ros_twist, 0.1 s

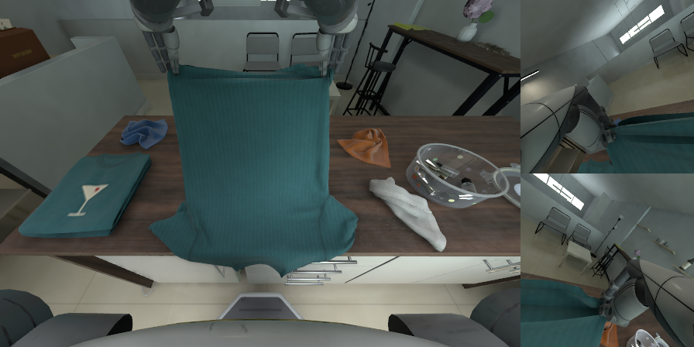R 646 -172 1215, 25 -15 -96, 82 -49 29, 0, tips 16 37 134, 25 50 134, 7 53 136, -11 52 132. L 654 233 1216, 24 16 -96, -82 -50 -29, 0, tips 17 -38 133, 25 -50 134, 7 -51 135, -11 -51 132. Base. Head 0 49. Camera 134 0 1377, 66 0 -75, 0 -100 0

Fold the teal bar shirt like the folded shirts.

right_twist: {linear: {x: 0.132, y: 0.006, z: -0.087}, angular: {x: -0.01, y: -0.01, z: 0.10}}
right_gripper: {position: 0.000}
right_thumb: {thumb_x: 0.000, thumb_y: 0.000, thumb_z: 0.000}
right_index: {index_x: 0.000, index_y: 0.000, index_z: 0.000}
right_middle: {middle_x: 0.000, middle_y: 0.000, middle_z: 0.000}
right_ring: {ring_x: 0.000, ring_y: 0.000, ring_z: 0.000}
left_twist: {linear: {x: 0.134, y: 0.010, z: -0.089}, angular: {x: 0.00, y: 0.00, z: -0.09}}
left_gripper: {position: 0.000}
left_thumb: {thumb_x: 0.000, thumb_y: 0.000, thumb_z: 0.000}
left_index: {index_x: 0.000, index_y: 0.000, index_z: 0.000}
left_middle: {middle_x: 0.000, middle_y: 0.000, middle_z: 0.000}
left_ring: {ring_x: 0.000, ring_y: 0.000, ring_z: 0.000}
cmd_vel: {linear: {x: 0.000, y: 0.000}, angular: {z: 0.00}}
head: {pan: 0.00, tilt: 0.00}
